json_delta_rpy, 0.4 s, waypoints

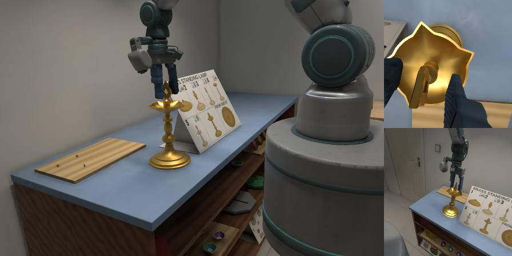R 563 36 247, 1 1 -100, 0 100 1, 54. Base. Camera -176 711 439, 64 -71 -30, -75 -66 -3

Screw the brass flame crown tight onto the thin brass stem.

{"arm": {"position": {"x": -20.5, "y": -10.6, "z": 0.5}, "rotation": {"roll": 0.1, "pitch": -0.1, "yaw": 52.7}}, "base": {"forward": 0.0, "left": 0.1, "turn_left": 0.0}}
